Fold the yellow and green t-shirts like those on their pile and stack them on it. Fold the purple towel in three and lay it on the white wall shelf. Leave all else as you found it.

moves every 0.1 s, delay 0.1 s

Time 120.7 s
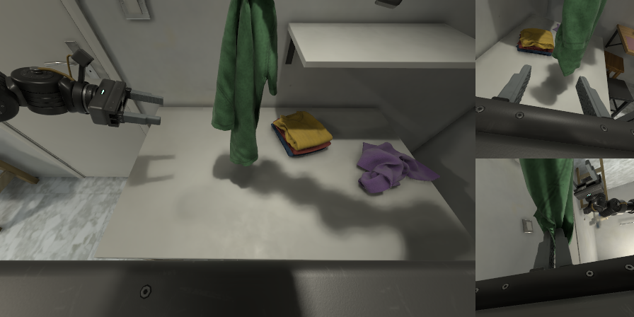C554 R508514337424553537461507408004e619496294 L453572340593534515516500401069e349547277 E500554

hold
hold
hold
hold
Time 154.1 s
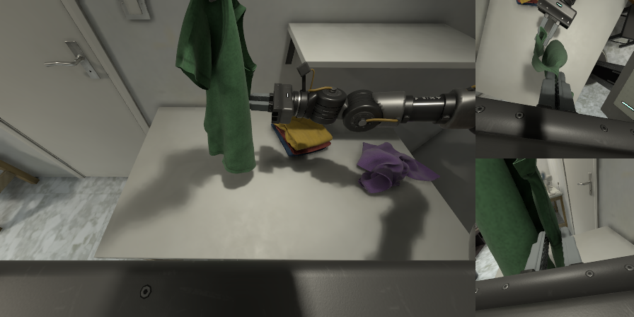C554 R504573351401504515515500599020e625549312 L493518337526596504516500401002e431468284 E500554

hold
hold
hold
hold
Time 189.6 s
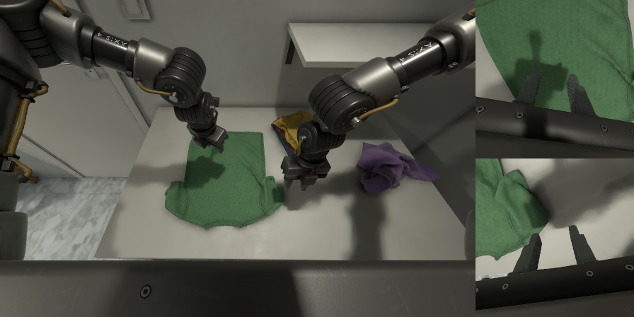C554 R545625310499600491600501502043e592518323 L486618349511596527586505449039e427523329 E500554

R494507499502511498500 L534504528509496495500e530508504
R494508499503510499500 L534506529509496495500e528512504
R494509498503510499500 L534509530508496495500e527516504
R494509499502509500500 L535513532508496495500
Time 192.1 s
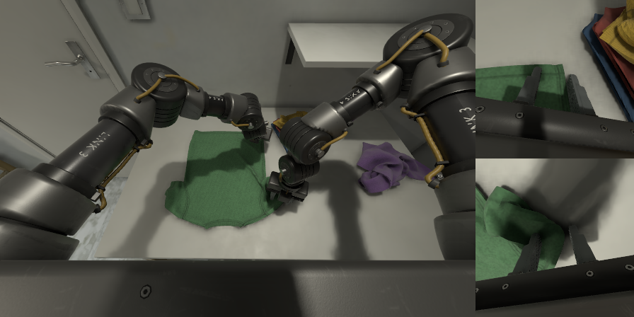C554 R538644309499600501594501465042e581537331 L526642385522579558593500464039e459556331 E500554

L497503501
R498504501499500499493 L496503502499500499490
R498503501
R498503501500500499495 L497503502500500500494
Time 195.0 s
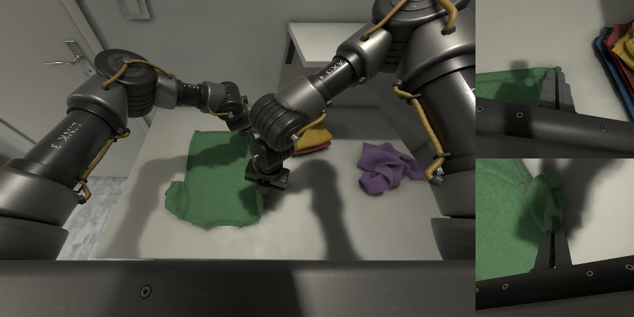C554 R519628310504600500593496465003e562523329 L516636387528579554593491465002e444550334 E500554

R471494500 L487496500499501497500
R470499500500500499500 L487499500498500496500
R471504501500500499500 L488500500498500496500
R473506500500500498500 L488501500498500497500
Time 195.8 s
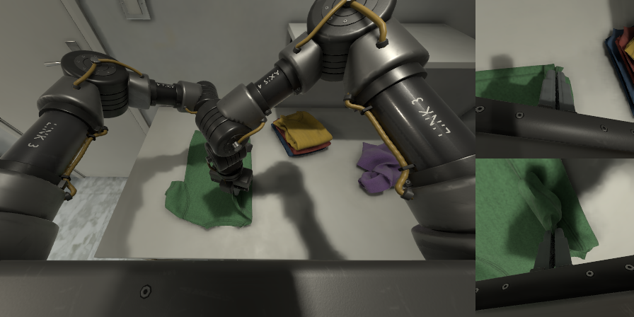C554 R497633311509600499593492464003e539528326 L506637387536578551591480464002e429552334 E500554

R489519500500500499500 L495507500499500498500
R492517500501500499500 L497506500499500498500
R496510500 L498504500499500498500
L499502500
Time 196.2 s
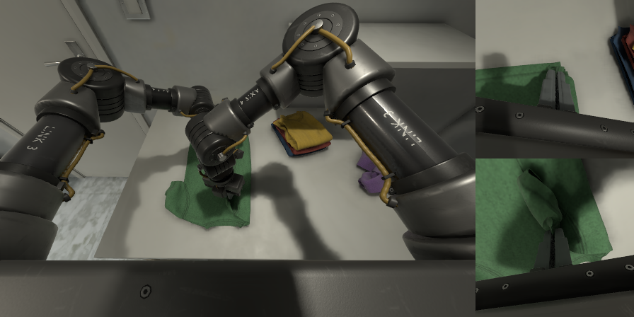C554 R494640311510599500593490464003e533534326 L505639387539578549591477464002e426554333 E500554

R500500500
hold
hold
R499500500500500500510 L499500500500500500510
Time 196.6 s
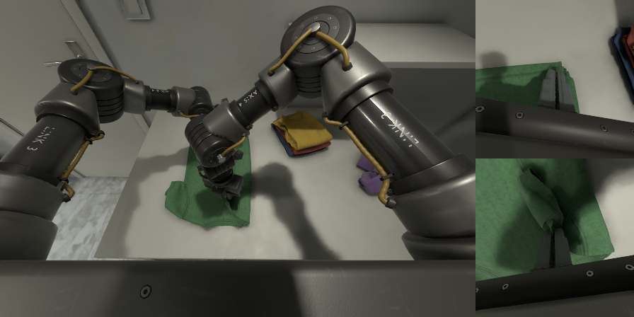C554 R493640311510599500593491464003e533534326 L505639387539578549591477465002e426555333 E500554

R497500500500500501513e499496499 L498500500500500500514
R496500500e500497500 L497500500
R496499500500500502516e499499499 L496499500500500500516
R495499499e502500501 L495499500
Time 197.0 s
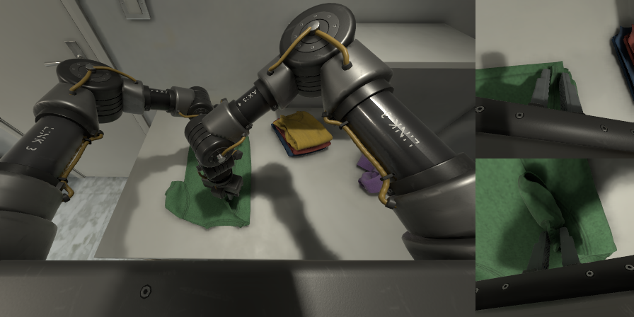C554 R492640311509600500593492464027e533534325 L504639387539578549591477465025e425554333 E500554

R495499500500500502508e502500501 L495499500500500500508
R494499500500500503500 L495499500
R492499500500500504505 L494499500500500500504
R489498499499500506500 L492498500
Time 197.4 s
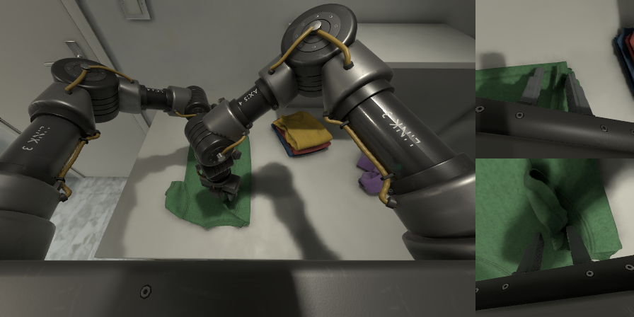C554 R489639311503600500593497464040e534534326 L501639387539578549591477465037e423554333 E500554

R486496500500500507504 L489497500
R484494501500500509500 L487495500
R484491500500499510500 L484493500500500500504
R493488501501498508500e509499502 L481489499499499502500e487485497
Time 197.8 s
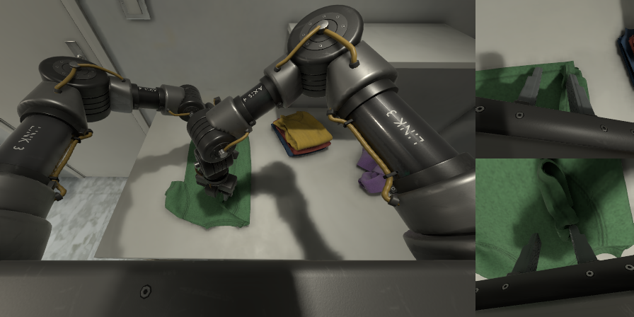C554 R483637311493600500593507465044e537534327 L496637387539578549591477465041e418552332 E500554

R503484502502497506500e517488502 L478485497498498504500e488480498
R512479506503494504500e522480501 L474481495496497506500e491474498
R518476509504491503500e525477500 L471479493495496508500
R520476512504489502500 L469477492494495509500
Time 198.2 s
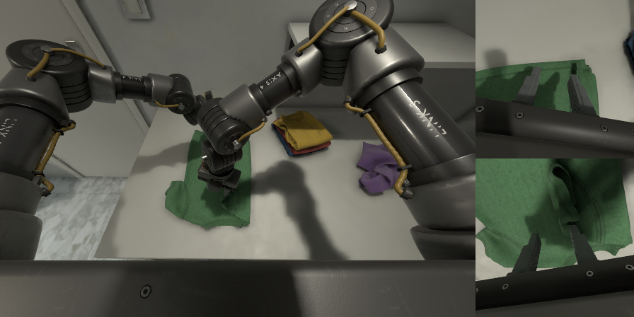C554 R487629313486599503595514473044e546527328 L486630385531583547594483469041e414542331 E500554

R521479513505488502500 L468481489493494509503
R521484515505488502500 L468485485492494508500
R522488516506489503500 L467489481491494506500
R523491519507490503500 L464492476491494504500
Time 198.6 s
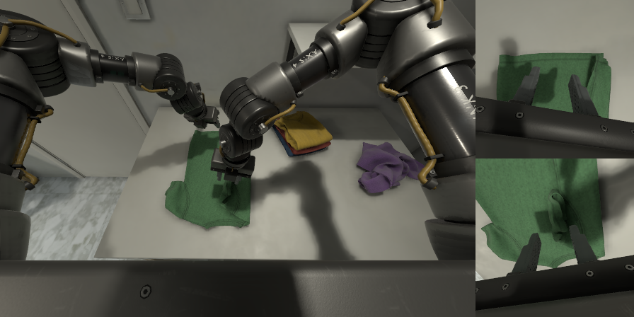C554 R496622319482598508598519490044e558521328 L472623379518590540597490478044e409533328 E500554

R523491522508490504497 L461493471491493503500
R523492525509489504500 L460493465490492502500
R523493526510489504500 L461494462490491502500e473486485
R523494527510489503500 L463496459490490502500e474487484
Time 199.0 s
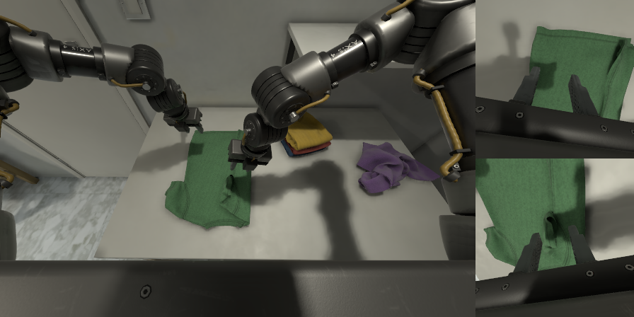C554 R505619329475595517597524508041e575520327 L456620366512595530599491490044e398528323 E500554

R521495527510490503500 L467497459490490501500e475490484
R518496528510490502500 L473498459489490501500
R513497528511490501500e524503496 L478498460490491501500
R507499529512490500500e514504498 L486501460490492502500
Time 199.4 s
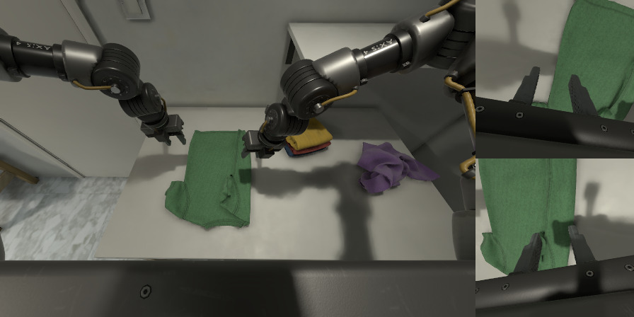C554 R513617340469591526593525526041e587521326 L445619350507598518600492505044e388525317 E500554

R502500531513489499500e508506500 L490503459490492502500
R496500532513489499500e503508502 L494506459491491502500
R492500534514489499500 L495508459491491502500
R488500534515489499500 L497509460491491502500
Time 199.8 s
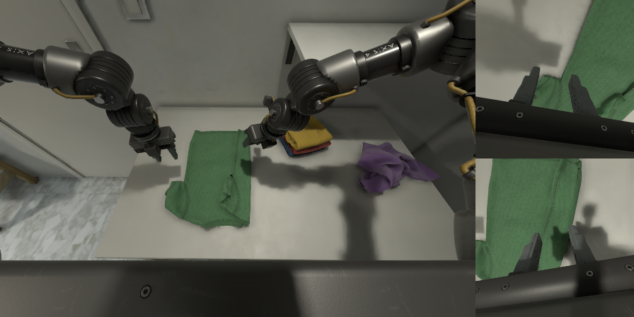C554 R512617354465586537588517544041e589525326 L441621333503600507598496518044e386525316 E500554

R486500534515489499500 L498510461491492502500
R485500532514490499500 L499510463492493501500
R486500529513491499500 L500509467492493501500
R488500524511493500500 L500507473494494501500
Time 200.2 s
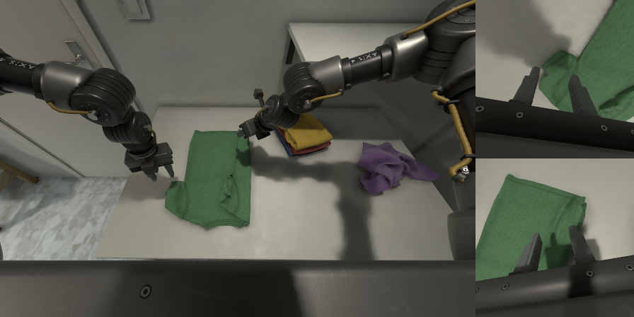C554 R506617367460578548581504559041e587530328 L441625318501600496596500529044e386527317 E500554

R491499518508495500500 L500505480495496501500e505501503
R495499510504497500500 L500503489
hold
hold
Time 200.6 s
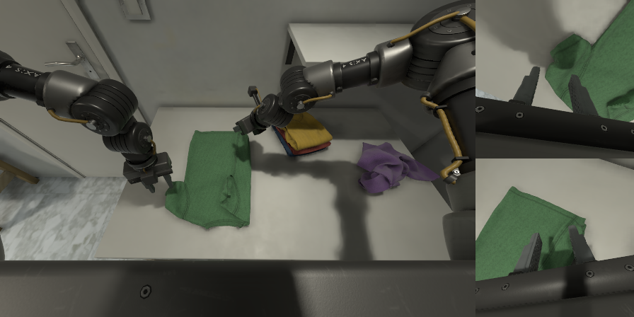C554 R504617372458575551578500563041e586532329 L440627313500600491595503533044e387528317 E500554

hold
hold
R495501504500499500500 L512500502501503500495
R490501508498498499500 L524500503502506500487
R486502512497497498500e480497503 L534501505502510500500
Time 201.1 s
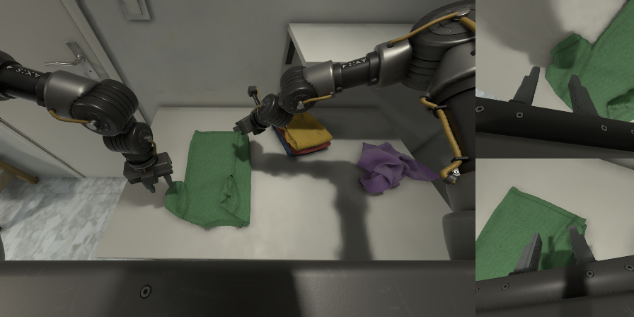C554 R503617373458575551577500564041e585533329 L444627313500600492595502530044e392528320 E500554

R484502515497497497504e475496503 L540501506502512500486
R481502516496497496500e472501504 L545501507503513499500
R480502517496497496506e472504504 L548500507504513499492
R480502517496497497500e471503503 L548501507503512499500
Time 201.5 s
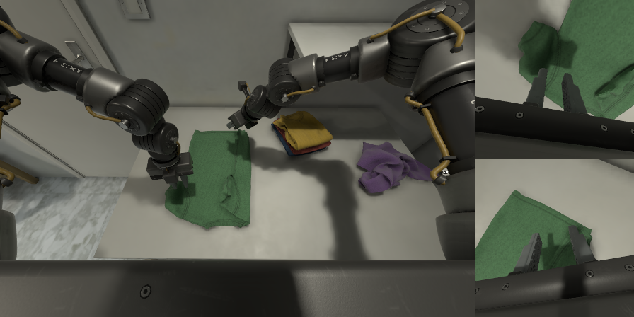C554 R495618379459580545574500567047e574532331 L460627316500600496599501514017e411527328 E500554

R481502517497497497503 L548501506503511499494
R482502515 L546502505502508499500
R484503513499499499503 L543502504502505499500
R486503511 L542505503
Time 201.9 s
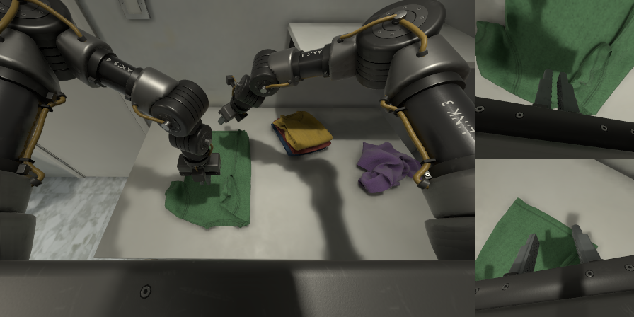C554 R487619387461583540572500570053e563534331 L482628318500600500600500499009e430529331 E500554

R489502510 L541508502500501500491e541506502
R490502508 L538512502
R491502507 L532514501
R491503504 L520516500
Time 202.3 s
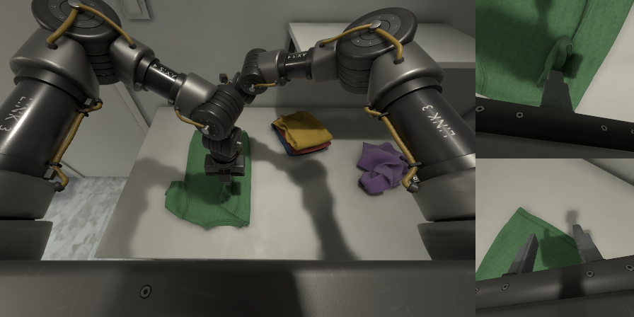C554 R483620390461583540571501570053e557537332 L496632319500600499600500498000e446533331 E500554

R492503503500500499503 L509518500
R492503501 L503518500
R493503500 L500516500
R494503499 L497509500
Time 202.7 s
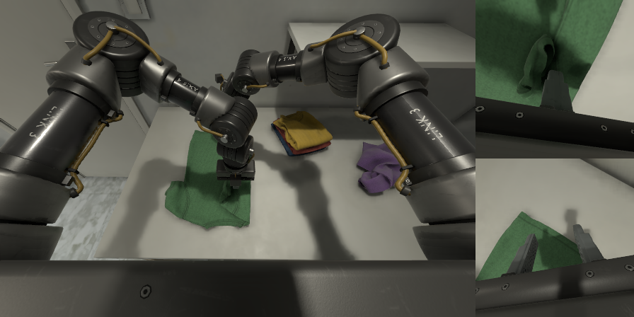C554 R480621391461583539571500570056e554538331 L500639319500600499600500498000e449539332 E500554

R493503499 L493503500
R492502499 L486500499
R492502499 L480500499
R492502499 L474500499
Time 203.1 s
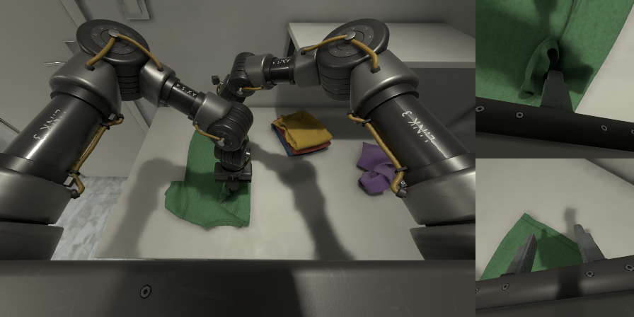C554 R476623391461583540571500570056e551540331 L495640319500600500600500498000e444539333 E500554

R491503498 L471500499e474496501
R489504497 L469500499e472495500
R487504497 L469499499500500500511
R482507496 L467494499
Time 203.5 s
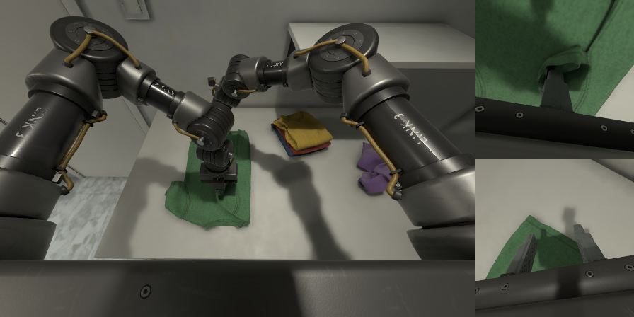C554 R473624390461583540571500570056e547542331 L484641318500600500600500498000e433538333 E500554

R477509494 L465487499500500500528
R473513492 L462482499
R471514491 L460482498500500500512
R474514491 L458488498
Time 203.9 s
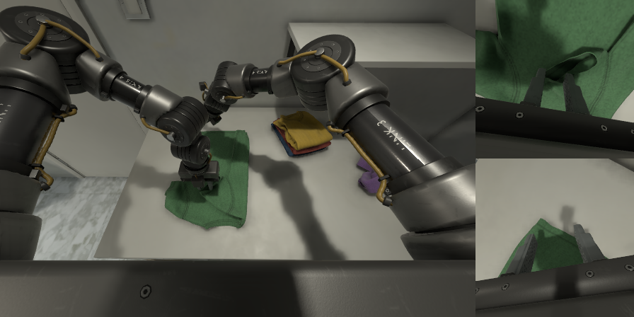C554 R461629387461583539571500570056e537547328 L467634318501600500600499498037e416533330 E500554

R480512492 L455496499500500501507e455493486
R485511493 L452501499e453497483
R487510493e491514496 L453502499e453501481
R490510495e495515498 L463503499e462504484
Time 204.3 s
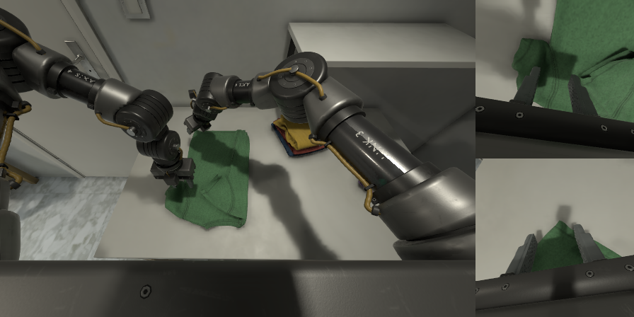C554 R455633384461583540571500570056e530552326 L450633318500600500600500498044e397531323 E500554

R494510497e497514498 L477505499e477505490
R498510499e499512499 L490507500e491506497
R501510500e500511499 L498509500500500500503
R501510500 L501512500
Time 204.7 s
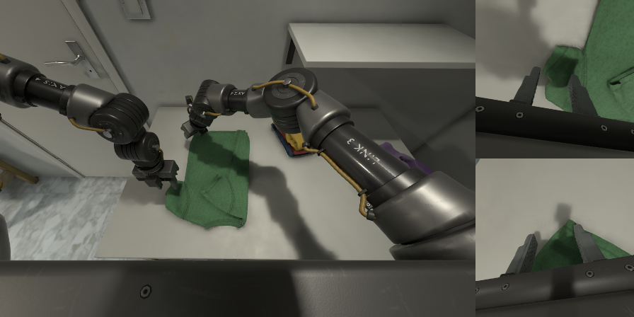C554 R453638383461583540571500570056e529558325 L442636318500600500600500498044e390534321 E500554

R500510499 L500514500
R500509500 L499514500
R500508500 L500513500
R500507500 L501511500
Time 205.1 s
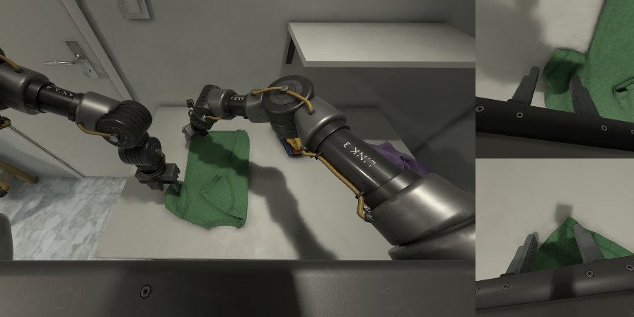C554 R453641383461583540571500570056e529560325 L441641318500600500600500498047e391539322 E500554

R500505500 L501509500
hold
R500504500
hold
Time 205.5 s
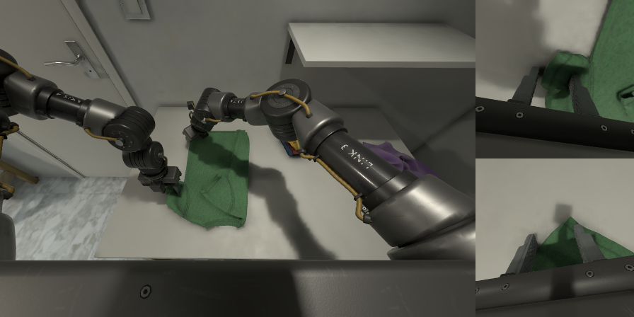C554 R453642384461583540571499570056e528561325 L442644318500600500600500498046e391541322 E500554

hold
hold
R500503499499500501497
hold
R500504500499500500493 L500502500500500501494
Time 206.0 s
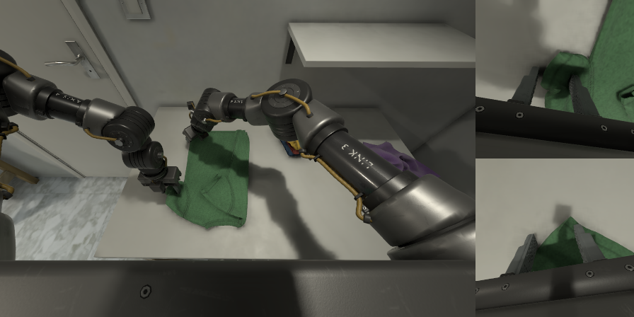C554 R453642384461583541571499570053e529561325 L442644318501600500600499498046e390541322 E500554

R501504500
R501504501499500500490 L502502500500500500488
R502504502499500500490 L502502501
R502504502499500500495 L502502501499500500494
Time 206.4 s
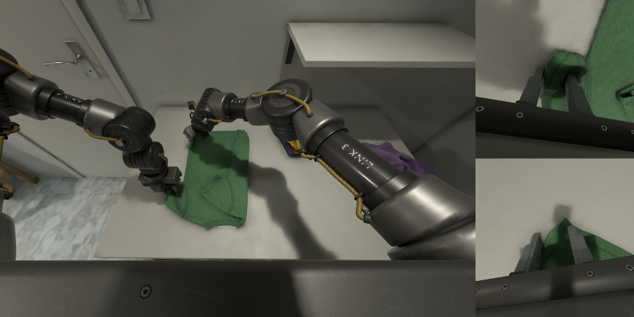C554 R453642384461583541572499570039e528561325 L442644318501600500600499498034e391541323 E500554

R503504503 L503502501
R503504503499500500493 L503502501500500501495
R504504503 L503502500
R503504503499500500493 L503502500500500500493
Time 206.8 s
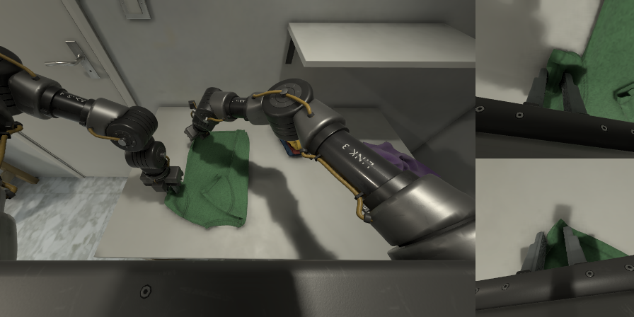C554 R454642385461583541571499570027e529561326 L443644318500600500600500498023e393541323 E500554

R504504504
R503504503499500500494 L502502501500500500495
R503504503 L503502501
R503504503499500500494 L503502501500500501497
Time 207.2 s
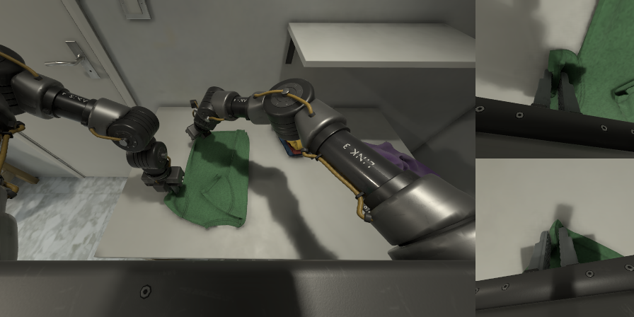C554 R455642386461583540571500570014e530561326 L444644318501600500600499498011e393541324 E500554

R504504504 L503502500
R503504503499500500493 L503502500500499500495
R504504504 L503502500
R504504503 L503502500
